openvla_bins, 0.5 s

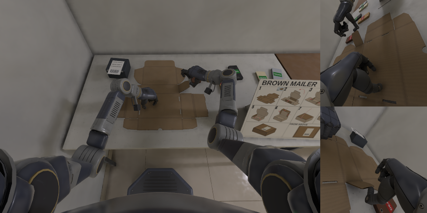R 154 -152 811, -33 21 92, -72 -69 -10, 27, tips 18 18 106, 16 77 107, 6 43 75, -10 40 66, -21 39 60. L -54 -9 779, 0 50 86, -90 37 -21, 27, tips 15 -13 125, 16 -67 125, 6 -44 71, -10 -40 63, -21 -39 57. Base. Head 0 59. Camera 683, 0 -51 -86

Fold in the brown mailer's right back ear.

150 147 161 122 155 111 74 126 128 128 128 128 128 128 128 128 128 128 128 128 128 128 128 128 128 128 128 128 175 127 165 128 127 95 129 128 129 131 127 127 131 128 128 130 128 128 128 128 128
